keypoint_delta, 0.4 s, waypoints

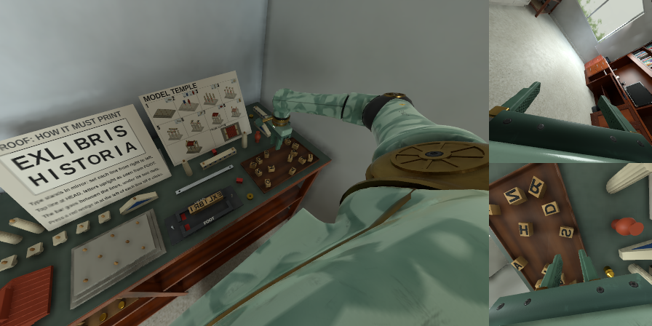R 138 517 524, 0 100 -1, -44 1 90, 32. L -239 755 -382, 29 25 -92, -66 -65 -38, 110. Base. Head -38 51. Camera 1381, 0 78 63, 100 0 0

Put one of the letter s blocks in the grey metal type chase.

R568504560501500501501500501 L500500500 B500501500 E504503
